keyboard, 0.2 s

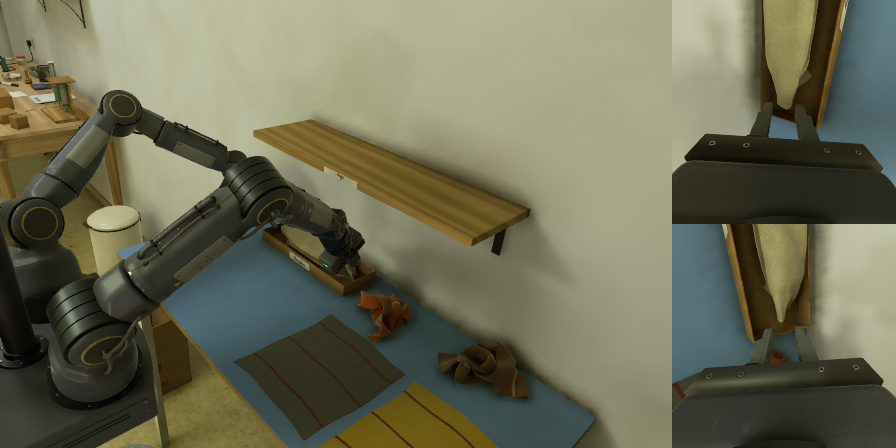R 80 709 1070, 31 83 47, 63 -54 55, 32. L -134 709 1318, 51 83 24, -63 55 -55, 32. Base. Camera 784, 3 48 88, 100 -6 0

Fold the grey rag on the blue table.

R> a10 r7 s15 l1 L> a13 r7 s11
